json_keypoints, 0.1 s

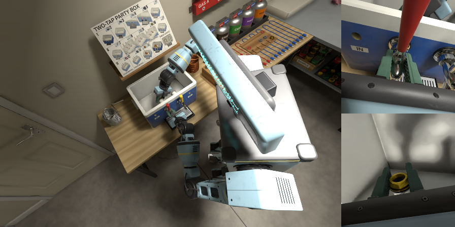R 471 -322 146, 41 28 -87, -70 -51 -50, 30. L 387 -219 163, 56 -74 -37, -80 -60 -2, 23. Base. Camera 207 273 1079, 17 -46 -87, -99 -5 -16
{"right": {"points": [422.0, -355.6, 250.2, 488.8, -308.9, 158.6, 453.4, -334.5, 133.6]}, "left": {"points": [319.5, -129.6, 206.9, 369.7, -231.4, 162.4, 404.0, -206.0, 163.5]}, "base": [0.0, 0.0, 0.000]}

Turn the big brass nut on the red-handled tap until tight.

{"right": {"points": [423.0, -355.7, 250.4, 479.0, -316.5, 151.2, 464.9, -326.6, 141.3]}, "left": {"points": [320.3, -129.9, 206.9, 379.4, -225.2, 162.8, 395.7, -213.1, 163.3]}, "base": [0.1, -0.1, 0.000]}
